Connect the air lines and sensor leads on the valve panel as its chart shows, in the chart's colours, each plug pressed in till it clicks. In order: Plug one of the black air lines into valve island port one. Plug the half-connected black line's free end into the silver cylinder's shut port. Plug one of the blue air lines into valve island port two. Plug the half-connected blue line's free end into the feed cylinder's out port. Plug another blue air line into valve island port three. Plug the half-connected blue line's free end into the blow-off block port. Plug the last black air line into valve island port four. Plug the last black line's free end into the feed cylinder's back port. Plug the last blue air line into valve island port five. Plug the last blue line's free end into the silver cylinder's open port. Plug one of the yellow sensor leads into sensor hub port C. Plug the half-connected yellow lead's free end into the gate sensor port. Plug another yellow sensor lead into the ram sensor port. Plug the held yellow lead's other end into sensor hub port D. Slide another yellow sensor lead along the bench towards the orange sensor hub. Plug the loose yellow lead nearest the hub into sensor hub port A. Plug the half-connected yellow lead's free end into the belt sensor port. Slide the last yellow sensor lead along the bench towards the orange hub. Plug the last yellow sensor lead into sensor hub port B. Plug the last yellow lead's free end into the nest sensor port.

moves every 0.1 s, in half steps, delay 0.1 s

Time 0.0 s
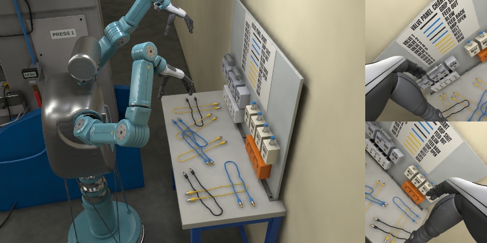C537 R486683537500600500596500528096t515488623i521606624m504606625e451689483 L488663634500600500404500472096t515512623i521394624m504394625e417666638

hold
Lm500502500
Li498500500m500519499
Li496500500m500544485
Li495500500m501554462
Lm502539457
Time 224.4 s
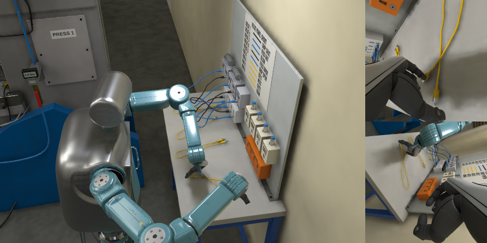C537 R550744462549587507485500599013t517528606i517567608m506544575e479712390 L504799545455588513435478428051t515499624i515408626m507456574e488717582

L500482500
hold
hold
hold
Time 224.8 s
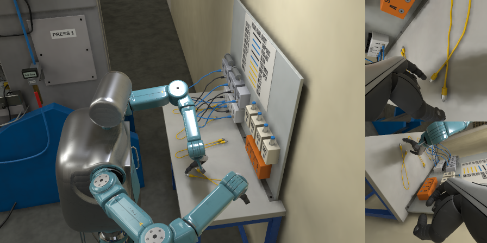C537 R550744462549587507485500599013t517528606i517567608m506544575e479712390 L504793545455588513435478428051t515499624i515408626m507456574e488714583

hold
hold
L500500502
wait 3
L506510510504510494500t500496498i500504496
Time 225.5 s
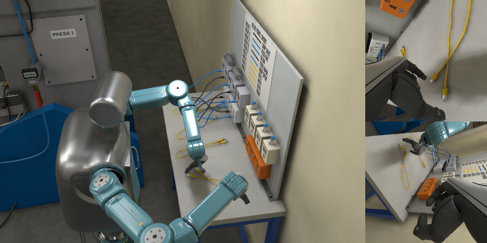C537 R550744462549587507485500599013t517528606i517567608m506544575e479712390 L504793546455588513435478428051t515499624i515408626m507456574e488714583

L511518522510518488500t500492492i500510487
L515524531517526487500t500487484i501512483
L517526533517528485500t500490485i501510487
L515526531517528485500t501490490i502510494
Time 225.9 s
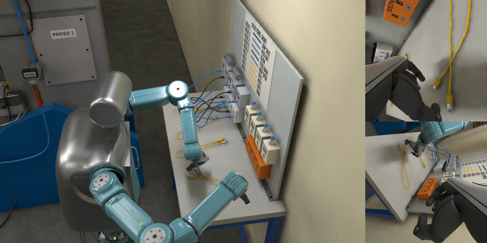C537 R550744462549587507485500599013t517528606i517567608m506544575e479712390 L507797551464590527424489436032t516486613i516421611m507456574e488714583

L513522527513524486500t501490496i501510499e500520508
L507514514508514490500t501494499i501505500e500520510
L502506506t501493500i501505500
Lt499502499i500502499
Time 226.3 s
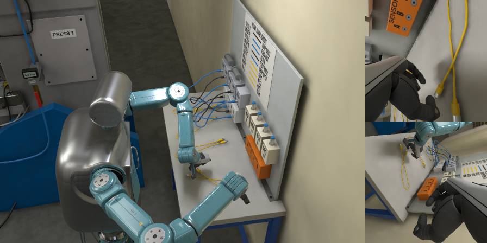C537 R550744462549587507485500599013t517528606i517567608m506544575e479712390 L510801556476590537415500447018t517477607i517431608m507456574e488717584

Lt500497498i501508497m500500498
Lt500499500i500501500m499500500
Lt501497500
Li500500501m500500501
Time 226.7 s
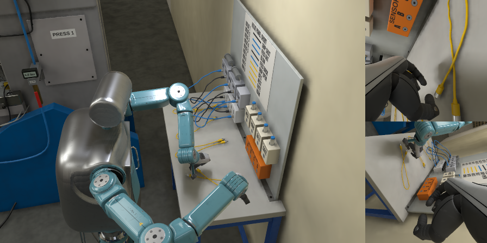C537 R550744462549587507485500599013t517528606i517567608m506544575e479712390 L510801556476590538415500447013t517474606i518436607m506456573e488717584

L502506500504498504500i500499500
L502516502512490508500t500499500i500499500
L500526504518486513500
L500530504520484513500
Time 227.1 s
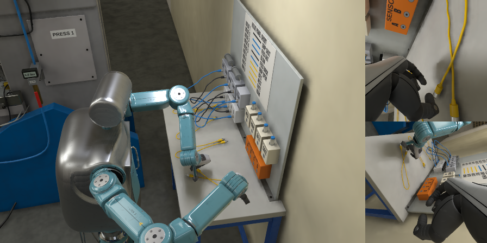C537 R550744462549587507485500599013t517528606i517567608m506544575e479712390 L510803556471587541418500443012t517472606i518434607m506456574e488719582

L500534504516486511500
L500538502510492506500
L500530502
L500516500500500500500
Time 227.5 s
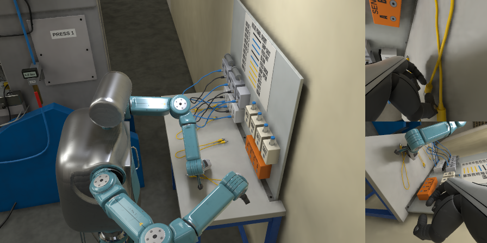C537 R550744462549587507485500599013t517528606i517567608m506544575e479712390 L509809557462580547423500437011t515472606i518434607m506456574e489727574

L498510500t503498501i500502500
Lt504496501i500504500
Li500504501
Li500504500
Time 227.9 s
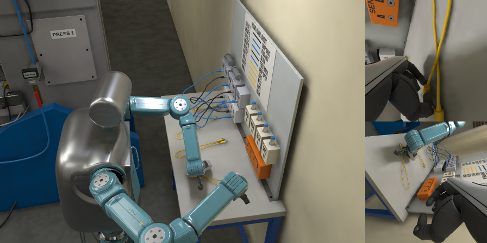C537 R550744462549587507485500599013t517528606i517567608m506544575e479712390 L509811557462580546423499436007t516469606i518436607m506456574e489728574

Lt501498500i501504500
Li500505500
Lt500498500i500504500
Lt500499499i500502499
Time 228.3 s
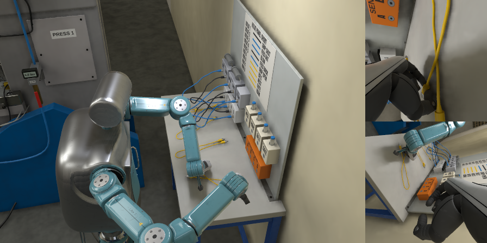C537 R550744462549587507485500599013t517528606i517567608m506544575e479712390 L509811557462580546423500436003t517467606i518440608m506456574e489728574

Lt501492495i501508495m500500498
Lt502486492i503514492m500500497
L500498500t502485492i503515491m500500497
L502478496t502484492i503516491m500500497
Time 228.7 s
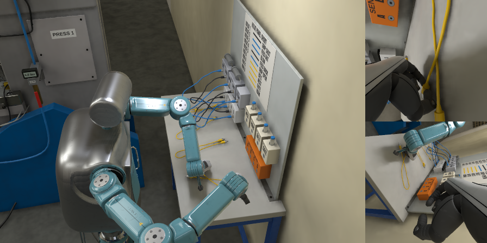C537 R550744462549587507485500599013t517528606i517567608m506544575e479712390 L509811557462580546423500436002t518465605i518441607m506456572e489728574

L504456494t502485493i503515492m500500497
L506442492t501489495i501511494m500500497
L506444492t501494497i501507496m500500497e500458502
L504464496m500500497
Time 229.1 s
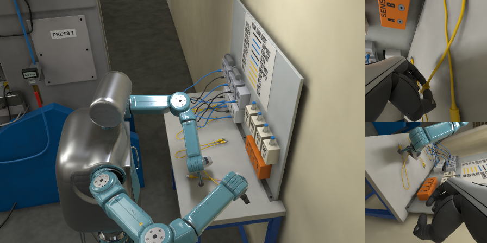C537 R550744462549587507485500599013t517528606i517567608m506544575e479712390 L510802556462580546423500437001t518465605i518442607m507456568e489723575

L502486498m500500497
Lm500500497
L500500500
hold
L500482500500506500500m500499499
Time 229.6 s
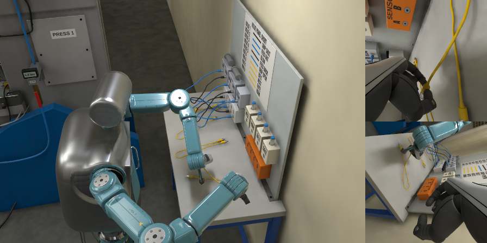C537 R550744462549587507485500599013t517528606i517567608m506544575e479712390 L511799556462580546423500437001t518465605i519442607m507456564e489720575

L500448500500516500500
L500414500498526500500
L500394500498534500500
Re502500500 L500386498498538500500t501493497i501508495e475408537
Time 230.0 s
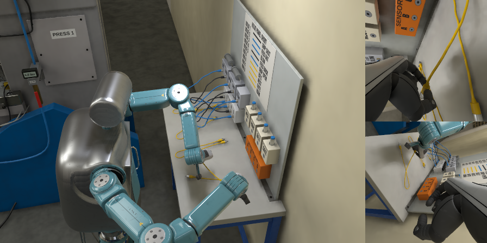C537 R550744462549587507485500599013t517528606i517567608m506544575e479712390 L511789556467581549416500445002t518465605i519442607m507455563e488712578

L500384498498538500500t501491496i501510494e467406537
L500384500498540500500t501489495i502512493e458410540
L500382500498540500500t502487494i503513492e447404538
L502384498496544500500t502486493i503514491e438412544
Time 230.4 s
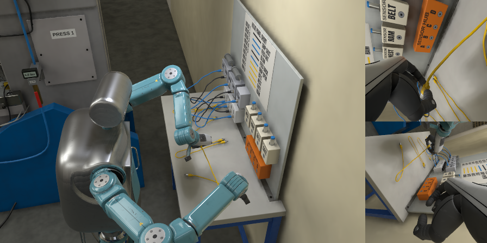C537 R550744462549587507485500599013t517528606i517567608m506544575e479712390 L511765556483582555404500471001t518465605i518442607m507455563e482693586

L504386492496550500500t502484492i504516490e434428556
L506394488496558502500
L509406486496562504500t502483491i504517489
L513418484496564504500e457502568
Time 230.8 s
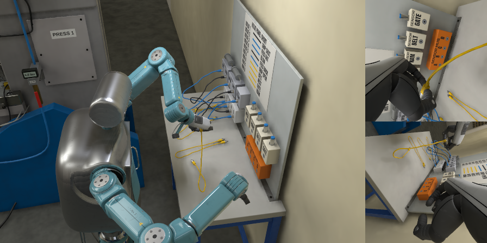C537 R550744462549587507485500599013t517528606i517567608m506544575e479712390 L513742554503583555400499507001t518464605i518442607m507455563e469678597

L515428483496566502500e464514565
L515434483496566502500e466516557
L515434483496566504500
L515432483496566504500
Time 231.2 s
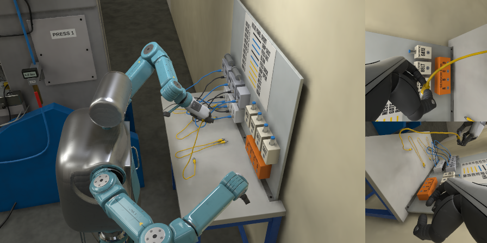C537 R550744462549587507485500599013t517528606i517567608m506544575e479712390 L516726550526585546414498551001t518464605i518442607m507455563e460680610

L515434485496566504500
L517434485496566502500
L517434483496566502500
L521426481498560502500
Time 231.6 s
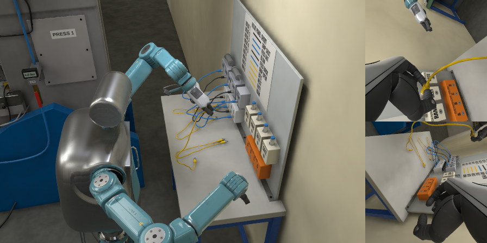C537 R550744462549587507485500599013t517528606i517567608m506544575e479712390 L520712546541587527447498585001t518464605i518442607m507455563e458684617

L523410477498554502500e529492465
L525400469498540502500e530472445
L523396463e527456427
L518408447500506500500e523450417
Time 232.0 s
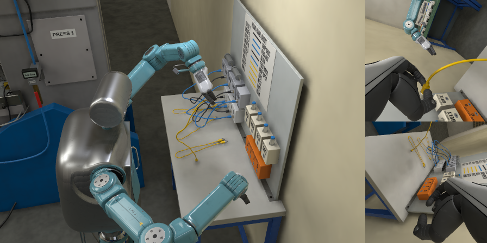C537 R550744462549587507485500599013t517528606i517567608m506544575e479712390 L525694540546588508482500598001t518464605i518442607m507455563e463683611

L509432420e519454411
L502460400e517462413
L494488390t502484492e513474420
L490502386500500498500t501486493i503516490e511480422
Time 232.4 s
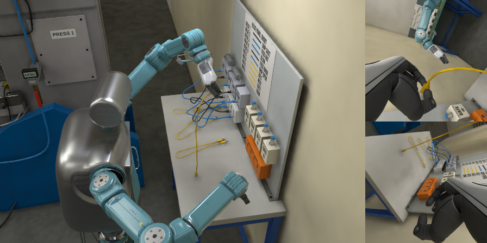C537 R550744462549587507485500599013t517528606i517567608m506544575e479712390 L527679525546589507485500599001t518464605i518442607m507455563e467674592

L488508385t501489495i503513492e509484418
L488506391t501492497i502510494m500499499e505486418
L488506401t501494498i502509495
L491504430
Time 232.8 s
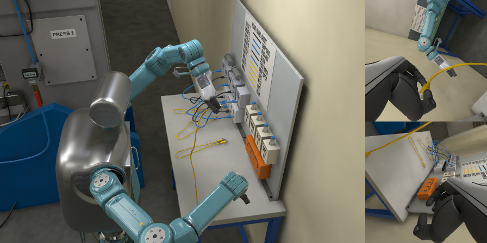C537 R550744462549587507485500599013t517528606i517567608m506544575e479712390 L525680501546588507485499599001t518465606i518442607m507455563e469670575

L497502466
hold
hold
hold
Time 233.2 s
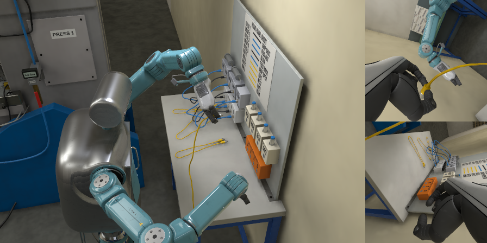C537 R550744462549587507485500599013t517528606i517567608m506544575e479712390 L523681492547588507485500599002t518466606i519442607m507454562e469670567

B500501500
B504505500
B511515500
B520526501
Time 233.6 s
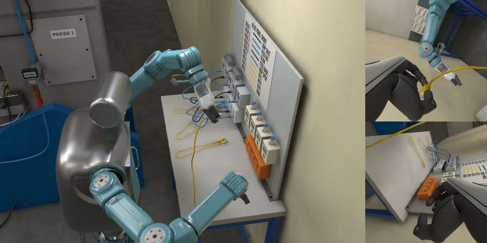C537 R550744463550587507485500599013t517528606i517567608m506544575e480712391 L524680492547588507485500599002t518466607i519442607m507454562e470670569

B528537502
B534543502
B536546501
B535545501
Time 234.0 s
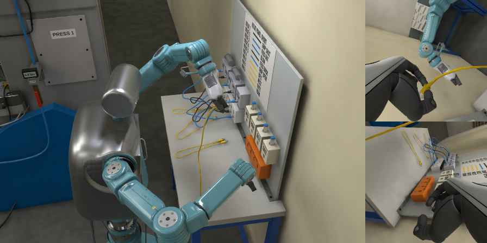C537 R559744480549587508485500599013t517528606i517567608m506544575e489712408 L533681510547588507485500599002t518466607i519442607m507454562e478670585

B531541501
B525533501
B517523501
B508511500
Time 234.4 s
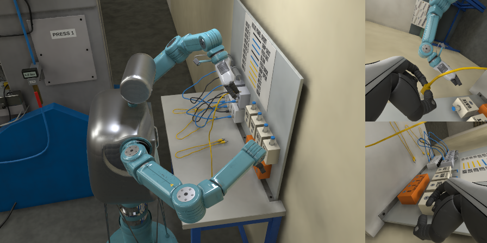C537 R571744501549587507484500599013t517528606i517567608m506544575e500712428 L544681531547588507485500599002t518466607i519442607m507454562e489670605

hold
hold
hold
hold
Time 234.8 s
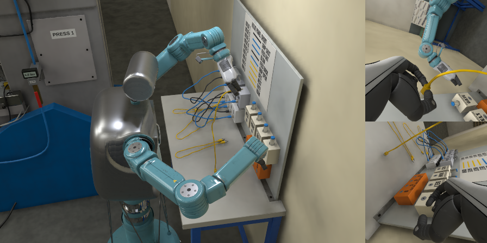C537 R572744503549587508485500599013t517528606i517567608m506544575e502712431 L545681532547588507485500599002t518466607i519442607m507454562e491670608

hold
hold
hold
hold
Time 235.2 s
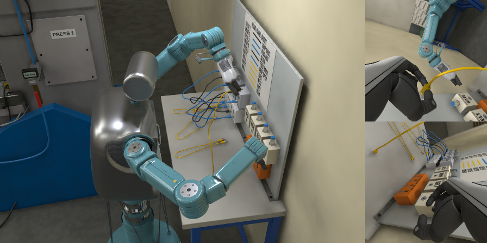C537 R572744503549587508484500599013t517528606i517567608m506544575e502712431 L545681533547588507485500599002t518466607i519442607m507454562e491670608

hold
R481500475 L497494470500500504500e489490464
R460500448 L494492442500500506500e487490431
R445498424 L492512438500500504500t502491496m500501501e494500446
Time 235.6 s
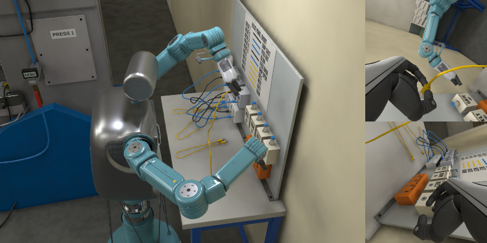C537 R571744502549587507484500599013t517528606i517567608m506544575e500713429 L546680531546589507485500599002t518466607i519442607m507454562e490669606

R439500416 L496542458500500502500t502489495i501510494e509510484
R437500418 L501562486t502490495e515514519
R437500420 L502568506t501492496i501508495e517512539
R441500424 L497570524e520518559
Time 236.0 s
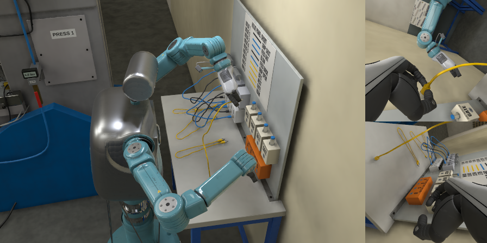C537 R559744485550586508485500599013t517528606i517567608m506544575e484716419 L545687522544590507484500599002t518465606i518442607m507455563e491670600

R450500436 L494568542t501491496i502509495
R471500463 L496566566
L495564584500500502500t501489495i502510494
L493564592t501487494i502512493
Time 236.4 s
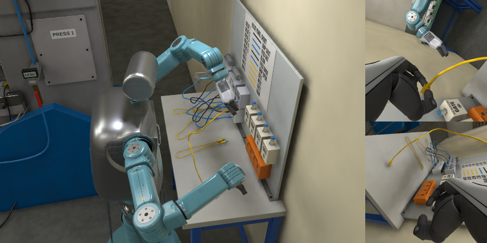C537 R549744472550586508484500599013t517528606i517567608m506544575e471720415 L544701530544589507485500599002t518465606i519442607m507455563e494674615

L493562590t502486493i503513492e490528596
L491562590t502484491i503515490e483528591
L491562590t503483490i504516489e479532587
L493562590
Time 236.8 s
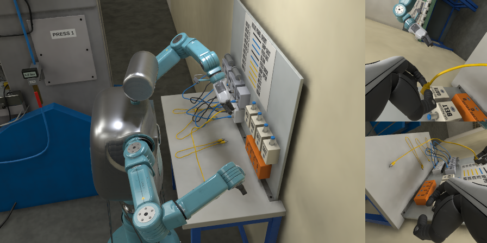C537 R549744472549587508484500599013t517528606i517567608m506544575e471720415 L542714549544590507485500599001t518465606i518442607m507455563e492680635

L495560588t502483491
L493556578t501485493i503515491
L494546564t501489495i503512493m500499499
L497528538t501494498i502508496
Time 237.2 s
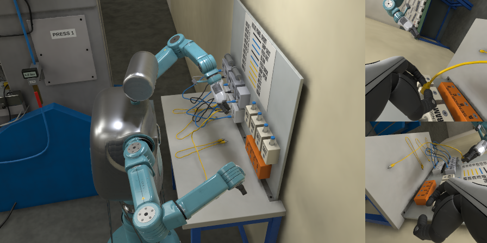C537 R549744472549587508484500599013t517528606i517567608m506544575e471720415 L541727567544590507485500599001t518464606i518442607m507455563e487689652

L499510514
hold
Lt501492496
hold
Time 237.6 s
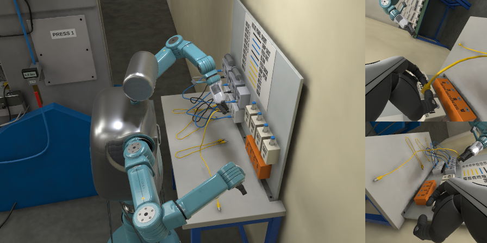C537 R549744472549587508484500599013t517528606i517567608m506544575e471720415 L540731572543590507485500599002t518466607i520442608m507454562e485692656

hold
hold
hold
hold
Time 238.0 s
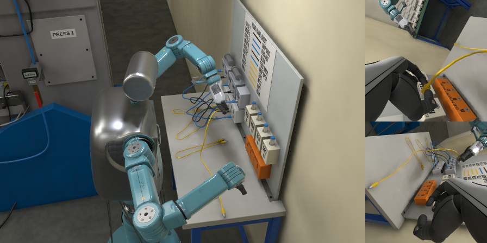C537 R549744472549587508484500599013t517528606i517567608m506544575e471720415 L540730572543590507485500599002t518465606i520442608m507454562e485692656

hold
hold
hold
hold
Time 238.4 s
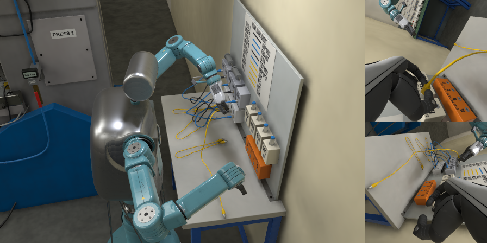C537 R549744472549587508484500599013t517528606i517567608m506544575e471720415 L540730572543590507485500599002t518465606i520442608m507454562e485692656

hold
hold
hold
hold
